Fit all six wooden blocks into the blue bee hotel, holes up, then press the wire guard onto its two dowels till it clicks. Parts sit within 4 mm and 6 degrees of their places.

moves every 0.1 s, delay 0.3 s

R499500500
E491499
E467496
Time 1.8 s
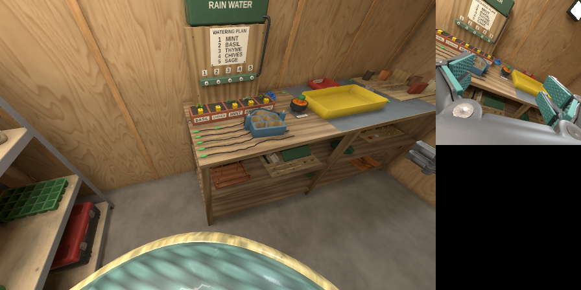C544 R631561318485508599595474517112e665599151 E520544

E434493
E402490
E379487
E369486
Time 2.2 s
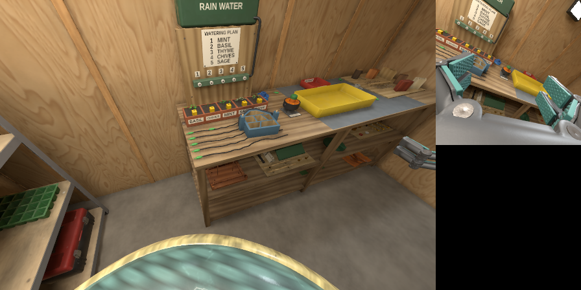C543 R620561332474508596593474527112e673599170 E513544

E375486
E396489
E430493
hold
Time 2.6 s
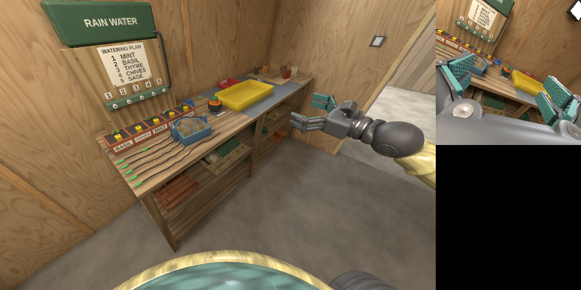C540 R552562377429508570566474571112e680600264 E483540

hold
hold
hold
hold
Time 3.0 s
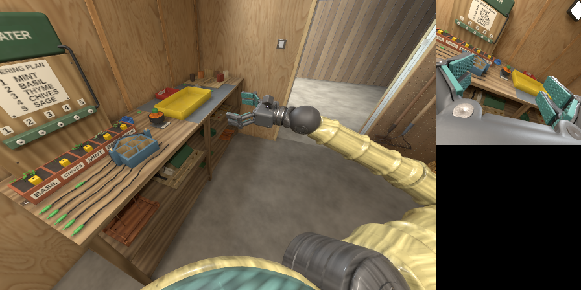C539 R516563384414508551547474584112e667601305 E469539

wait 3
R498500500
R496500500499500500500
R494500500498499500500
R492501500498499500500
R490502499498499500500
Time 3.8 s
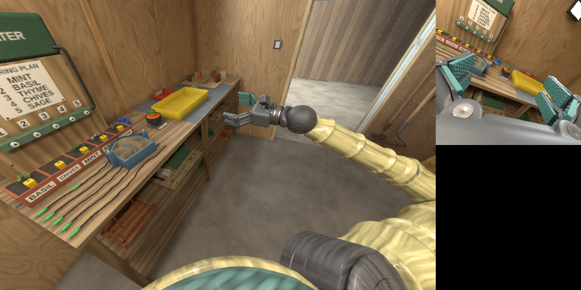C539 R514563385414508550547474584112e666600307 E469539

R487502499497498500500
R486503499496498499500
R484503499495498499500e494491517
R482504499495498499500e493491519
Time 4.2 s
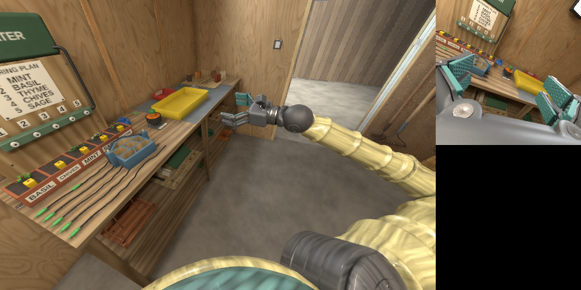C539 R511563385413509549546476586112e665598310 E469539

R481504499495498499500
R480505498494498499500
R478506498493498499500
R477507498493498498500
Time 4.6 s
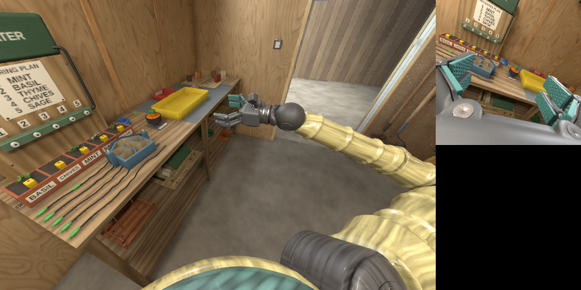C539 R504565384412514545542483589112e662593319 E469539

R477507498494498497500
R477507497493499497500
R476508497493499497500
R476509497493499497500
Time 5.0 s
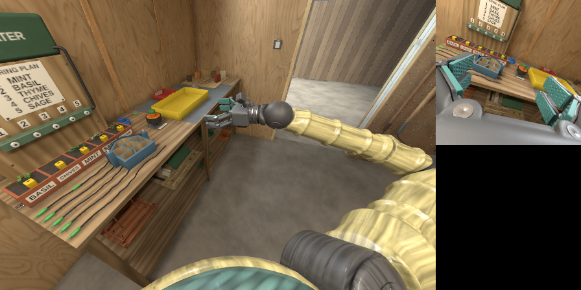C539 R494568384411520541540491591112e658583329 E469539

R477510497492500497500
R478511497492501496500e482471521
R478511497493501495500e483466520
R479510498493502495500e481465519
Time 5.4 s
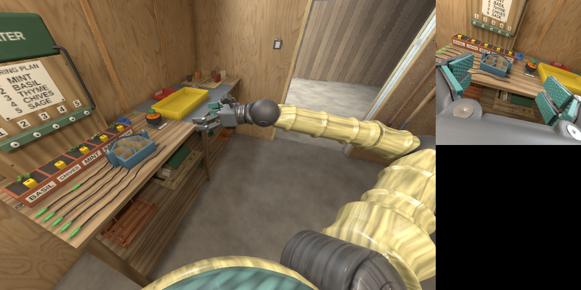C539 R484572383411528537538499592112e651573339 E469539

R481512499493502495500e479466517
R482513499494503495500e478464516
R484512500494504495500e478461513
R486512501494504494500e477460511
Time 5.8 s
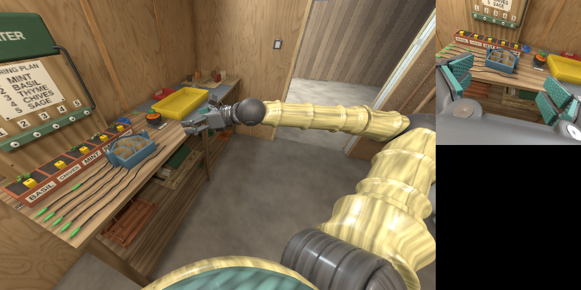C539 R475577382415538535541507591112e643558347 E469539

R488512502495505494500e477461509
R490512503495506494500e476461507
R492512505496507494500e476460505
R494510506497507495500e475459502
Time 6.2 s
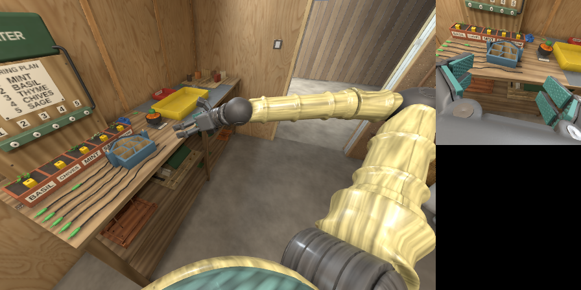C539 R469583383420548536547512588112e633541352 E469539

R496509507497507495500e476460500
R498508508498508495500e475461498
R500507509498509495500e475461496
R501506510499509496500e475462494
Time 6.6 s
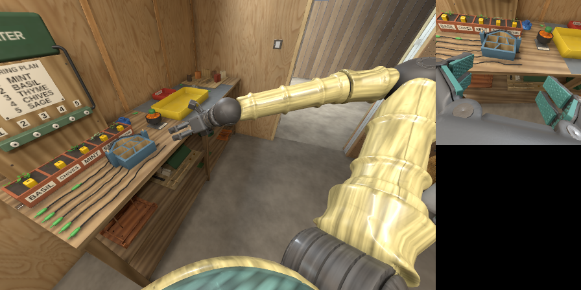C539 R466588385428556541556513582112e623524353 E469539

R503504511500509496500e476463492
R505503512500509496500e476465490
R506500513500509497500e477466489
R507499513501509497500e478468488
